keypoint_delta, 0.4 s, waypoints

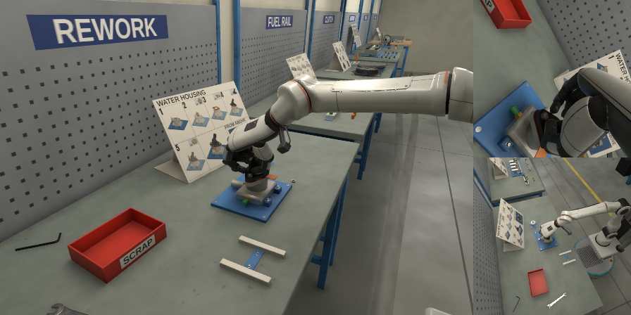R 37 416 779, 11 94 33, -95 1 31, 3, tips 24 49 155, 26 85 157, 8 61 106, -14 57 94, -30 55 85. Base. Camera 1396, 0 43 90, 100 0 0

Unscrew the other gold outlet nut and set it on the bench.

R511501479496499502504499499t501501500i500500500m501500500r500500499l500500500 B500500500
